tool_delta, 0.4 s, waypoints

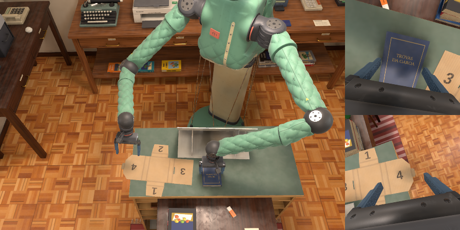R -293 1463 789, -5 91 -42, -99 -1 11, 110. L 167 1559 712, 0 99 -14, -100 0 1, 110. Base. Camera 2451, -3 82 58, 100 3 0

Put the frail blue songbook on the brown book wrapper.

R500500499 L499498515 B500500500
